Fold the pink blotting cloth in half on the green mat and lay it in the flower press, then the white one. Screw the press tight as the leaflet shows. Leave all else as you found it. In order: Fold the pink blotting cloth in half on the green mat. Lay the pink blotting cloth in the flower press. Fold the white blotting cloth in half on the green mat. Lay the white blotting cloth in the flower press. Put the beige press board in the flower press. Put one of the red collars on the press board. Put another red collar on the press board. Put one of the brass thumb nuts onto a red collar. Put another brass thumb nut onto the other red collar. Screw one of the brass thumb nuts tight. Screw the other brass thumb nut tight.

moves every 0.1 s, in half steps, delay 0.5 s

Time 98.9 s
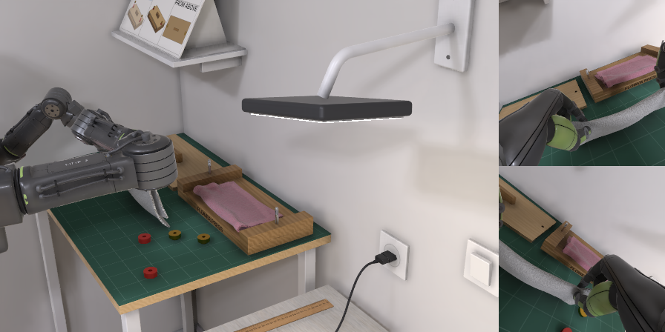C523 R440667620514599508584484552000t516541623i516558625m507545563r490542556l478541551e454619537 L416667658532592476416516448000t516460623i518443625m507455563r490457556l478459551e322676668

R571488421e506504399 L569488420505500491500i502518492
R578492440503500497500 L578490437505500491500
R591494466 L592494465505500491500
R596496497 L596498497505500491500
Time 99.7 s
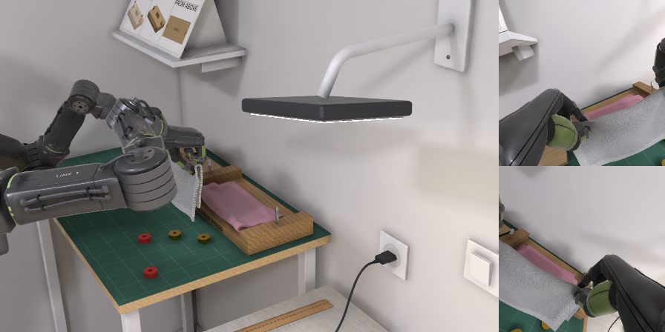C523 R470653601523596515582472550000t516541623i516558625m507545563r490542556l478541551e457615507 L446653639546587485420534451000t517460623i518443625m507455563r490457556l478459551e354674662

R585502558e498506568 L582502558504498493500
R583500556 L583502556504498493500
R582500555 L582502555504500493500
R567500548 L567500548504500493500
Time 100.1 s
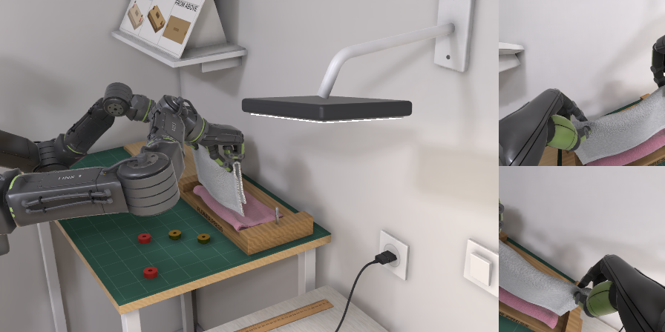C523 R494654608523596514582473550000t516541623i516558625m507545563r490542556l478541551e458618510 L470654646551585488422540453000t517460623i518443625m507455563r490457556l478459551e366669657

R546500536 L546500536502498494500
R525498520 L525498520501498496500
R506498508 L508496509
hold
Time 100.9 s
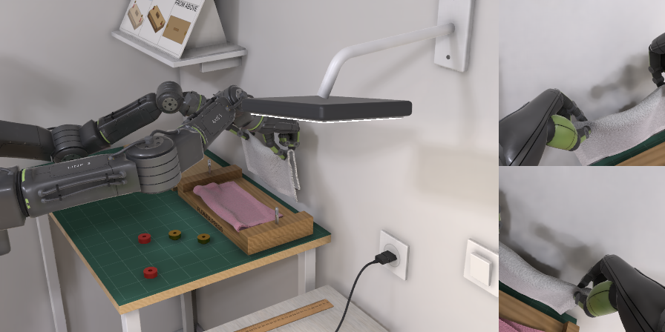C523 R520655624524596514582473550000t516541623i516558625m507545563r490542556l478541551e455621534 L496655662556582491425547454000t517460623i518443625m507455563r490457556l478459551e379657652

hold
R494498501 L493498502
hold
R494498501
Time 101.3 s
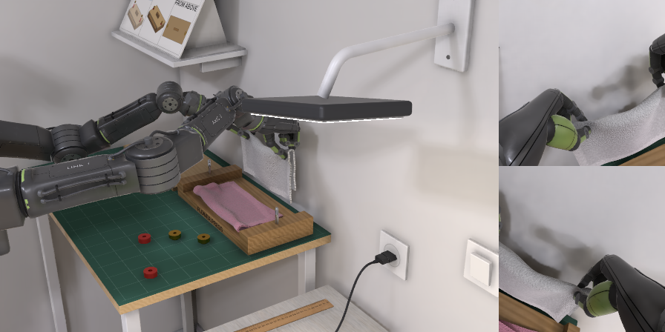C523 R520655624524596515582472550000t516541623i516558625m507545563r490542556l478541551e455621534 L496655663557582491425547454000t517460623i518443625m507455563r490457556l478459551e379657652

hold
hold
hold
hold
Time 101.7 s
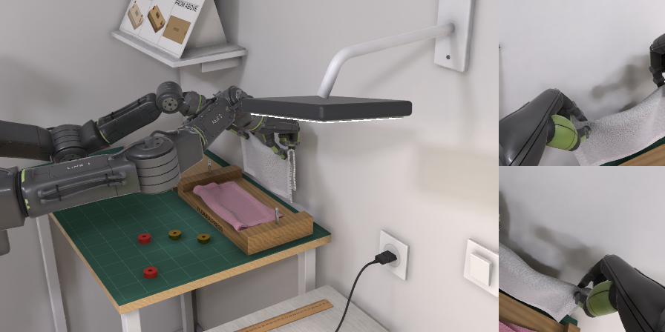C523 R520655625524596515582472550000t516541623i516558625m507545563r490542556l478541551e455621534 L495655663557582491425547453000t517460623i518443625m507455563r490457556l478459551e379658652

R482508490 L485510490499500502500
R468522482499500502500 L470522483496500505500
R458536473e511510462 L458536475495500509500
R450542469497500503500e509510455 L451542472494500511500
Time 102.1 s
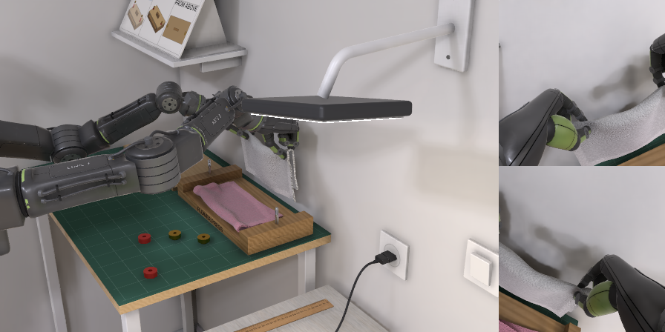C523 R519655625524596515582472550000t516541623i516558625m507545563r490542556l478541551e455621534 L495655663557582491425547453000t517460623i518443625m507455563r490457556l478459551e379658652

R449548468e507514457 L449548471493500512500
R450552469496500505500 L452550470491500514500
R455552473495500506500 L456550474491500514500e475524505
R459550474495500506500 L461550475490502515500
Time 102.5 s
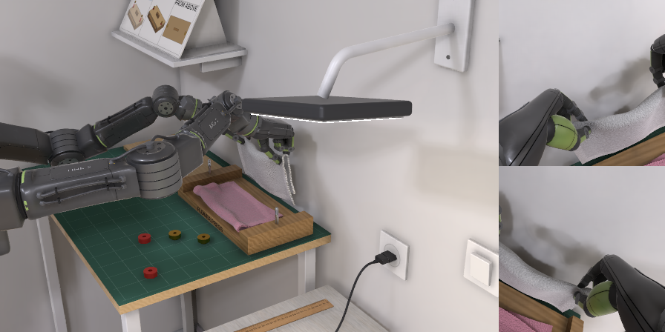C523 R514660622523596515582473550000t516541623i516558625m507545563r490542556l478541551e457622528 L490660660554584489423543452000t517460623i518443625m507455563r490457556l478459551e376663653

R460550477496500507500 L460550477490502515500
R460550477496500507500 L462550476492500516500
R465542479 L467542480493500515500
R473532483497500503500 L473532485494500510500
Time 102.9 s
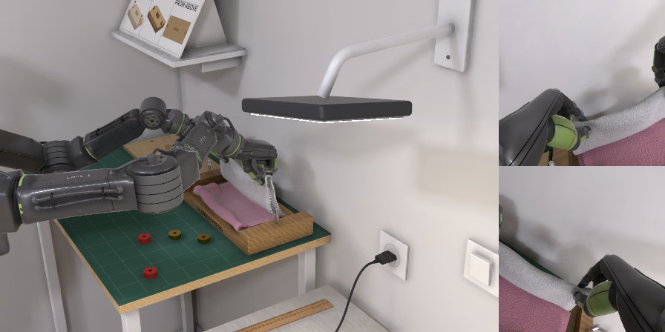C523 R504671615520597512583476551000t516541623i516558625m507545563r490542556l478541551e458625520 L480671654546587485420533450000t517460623i518443625m507455563r490457556l478459551e369670654

R483518489t501506497i502491496m500500502r500500502l500499501 L482518490t500492496i500509496m500500502r500501502l500500501
R489504494t500489501i500507500m500499507r500499503l501499503 L488504493497500503500t499510500i498492500m499501507r500501504l501502503
R490498497t499476502i499519501r500498508l501498507 L489496494t499523501i498480501r500502508l501502507
R488494495t499474502i499522501m499499509r500499505 L491494495500500500500t499525501i498477501
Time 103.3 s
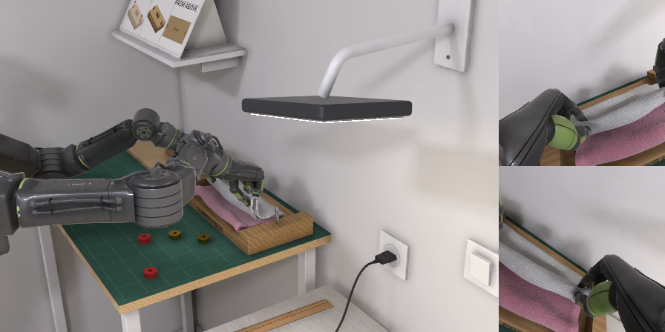C523 R496682610516598510584481551000t516541623i516558625m507545563r490542556l478541551e459630515 L472682649536591479417521449000t516460623i518443624m507455563r490457556l478459551e364675653

R489490494t499482501i499515501 L491492495t499518501i499484501m500500502
R489486494t500493500r500500502l500500502 L489486494t500507500i500495500m500500505r500500502l500500502
R491480495t500499500l500500502 L490478497t500501500r500500502
R493474496i500499500r500500502 L493474496m500500503
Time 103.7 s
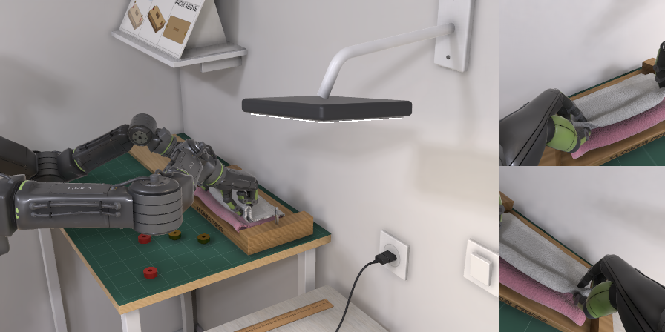C523 R493684609515598510584482551007t516532624i516564625m507543568r490541560l479540554e459631514 L469684647533591477416517448007t515468623i516436625m506456569r490459560l479460555e363676653

R494480498t500501500r500500502 L494480498
hold
Rr500499501
hold
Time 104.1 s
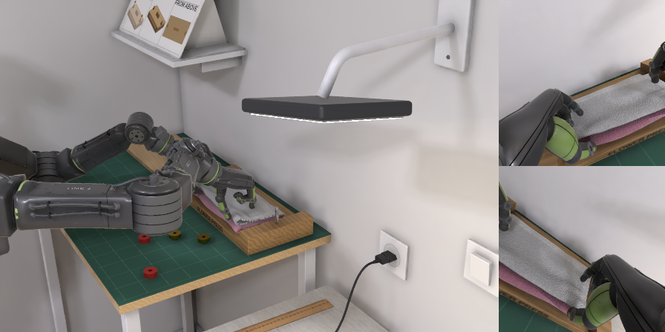C523 R492682608515598510584482551031t515514625i515579626m506543574r490541564l478539558e459631513 L468682646533591477416517448032t515486624i515421625m506457573r490459565l479461559e362677654

hold
L498498499
hold
L500498497
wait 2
